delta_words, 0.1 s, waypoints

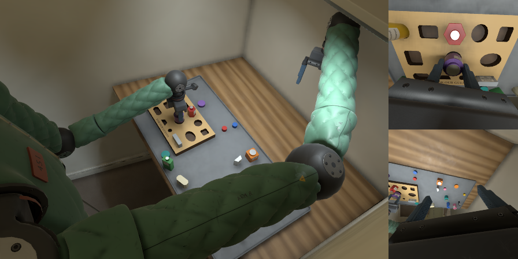R 411 718 678, -11 96 -25, 85 -3 -52, 110. L -77 1010 787, 0 100 0, 32 0 -95, 44. Camera 1085, -1 82 57, 100 1 0

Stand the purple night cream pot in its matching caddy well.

L right 1 down 5 near 1 ccw 1 close 10
